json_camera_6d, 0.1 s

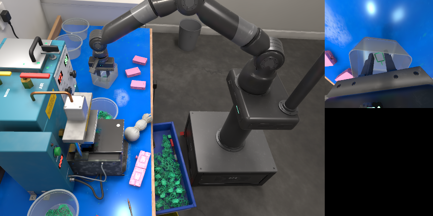R -287 -144 1166, -8 63 78, -100 -2 -9, 31. Camera 856, 8 -62 -78
{"arm": {"position": [-0.287, -0.144, 1.166], "rotation": [0.039, 0.779, -0.626, -0.996, -0.019, -0.085], "gripper": 0.031}}

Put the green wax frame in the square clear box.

{"arm": {"position": [-0.285, -0.154, 1.155], "rotation": [0.039, 0.779, -0.626, -0.996, -0.019, -0.085], "gripper": 0.040}}
